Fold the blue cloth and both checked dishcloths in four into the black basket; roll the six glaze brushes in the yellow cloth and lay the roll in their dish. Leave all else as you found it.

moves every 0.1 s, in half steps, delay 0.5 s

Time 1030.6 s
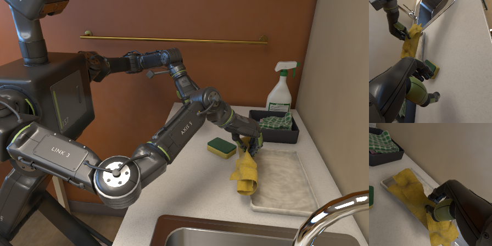C527 R544613426517598509597482513000t517544622i522558625m504556624r488552622l473555609e463594362 L502616493524597510461500592041t515481624i521425625m504425626r488424621l472422609e435588566

R528500500
R528500500500500496500
R526498502
R524500500500498498500
R524504500502498496500
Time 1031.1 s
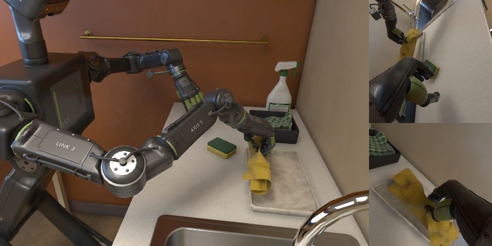C527 R553614427518598509597481514000t517544622i522558625m504556624r488552622l473555609e465592368 L502616493524597510461500592041t515481624i521425625m504425626r488424621l472422609e435588566

R524508498
R524512500
R522518500500500498500
R518520500e504488526
R510512498500502498500
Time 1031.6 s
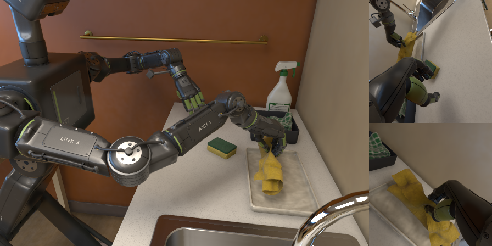C527 R562614427521597510596478515000t517544622i522558625m504556624r488552622l473555609e467589374 L502616493524597510461500592041t515481624i521425625m504425626r488424621l472422609e435588566

hold
R496496498500500498500
hold
hold
hold
